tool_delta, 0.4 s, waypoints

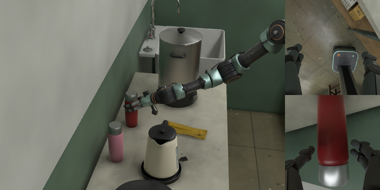R -49 1026 1597, -72 50 48, -55 0 -84, 80, tips 0 -49 146, 12 48 147, -12 48 147. L 472 1034 785, 0 100 0, -57 0 82, 126, tips 0 75 145, 12 -74 147, -12 -74 147. Camera 1161, 0 52 85, 100 0 0

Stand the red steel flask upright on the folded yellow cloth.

R500500501500501501502t500501499i500499500m500499500 L500500500
